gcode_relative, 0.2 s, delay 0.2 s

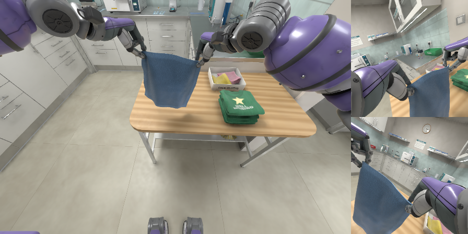R 589 -84 1092, 25 27 -93, 93 20 31, 0, tips 14 40 123, 16 56 125, 7 45 63, -10 43 56. L 581 111 1129, 19 -40 -89, -91 28 -32, 0, tips 16 -40 123, 16 -56 124, 6 -45 63, -10 -43 56. Base. Head 0 52. Camera 161 0 1310, 62 0 -78, 0 -100 0

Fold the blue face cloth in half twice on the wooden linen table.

T1 G91 G1 X4.2 Y-1.7 Z6.6 A-1.3 B-1.1 C-2.7 S0.0
T2 G91 G1 X5.8 Y0.6 Z-3.9 A0.8 B-0.9 C3.9 S0.0
